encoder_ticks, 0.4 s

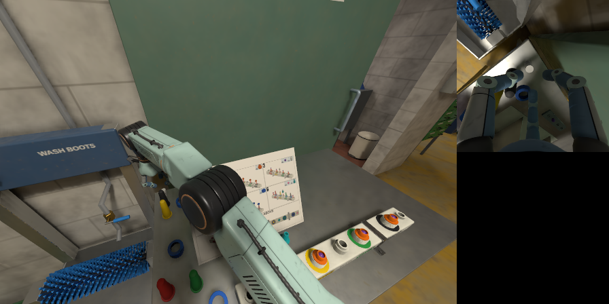R joints -28 44 39 -13 79 93, 615 285 100, 17 -5 -98, 43 -90 12, 37, tips 0 -27 147, 23 14 147, -23 13 147. Torso joints 127. Base. Camera 71 179 574, 77 -29 -56, -36 -93 0
1726,2553,2496,1899,2942,3109,37,0,-27,147,23,14,147,-23,13,147,127,0,0,2048

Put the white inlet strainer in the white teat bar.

1724,2539,2574,1878,2863,3099,38,0,-26,147,23,14,147,-23,13,147,127,0,0,2048
